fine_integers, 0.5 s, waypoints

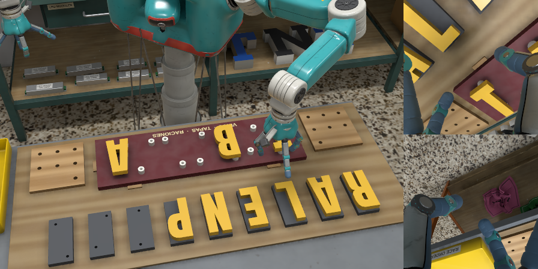R 412 -306 182, 2 2 -100, 53 85 3, 30, tips 0 -21 123, 96 0 108, 0 22 123, -96 0 108. L 403 525 139, -1 0 -100, 61 -79 0, 69, tips 0 42 123, 92 0 112, 0 -40 124, -96 0 108. Base. Camera 1268 745 1115, -61 -31 -73, -46 89 0
41186,-30611,18209,8631,30107,437,3010,0,-2133,12280,9623,0,10812,0,2217,12341,-9609,0,10841,40253,52500,13948,29723,10151,-145,6851,0,4220,12341,9221,0,11203,0,-3972,12350,-9633,0,10849,0,0,0

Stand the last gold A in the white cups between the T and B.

41177,-30647,18177,8632,30110,432,3019,0,-2118,12287,9583,0,10844,0,2208,12345,-9569,0,10880,39596,66628,9716,29763,10317,-74,6435,0,3908,12341,9517,0,10926,0,-3923,12336,-9733,0,10723,-5,2,-4
